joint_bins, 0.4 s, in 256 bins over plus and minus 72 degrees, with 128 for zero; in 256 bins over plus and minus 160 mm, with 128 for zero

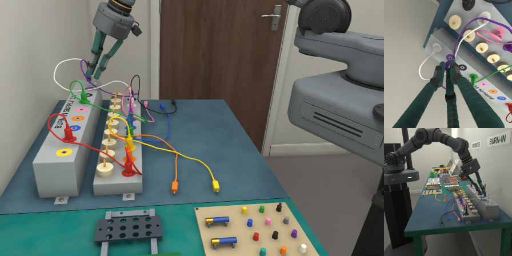R joints -4 -32 57 59 -2 47 -127, 684 396 137, 26 34 -91, -53 -73 -42, 14. Torso joints 767. Base. Camera -219 686 415, 72 -54 -44, -57 -82 6

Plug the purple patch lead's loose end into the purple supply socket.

130 126 132 129 132 123 127 1 128 128 128 128
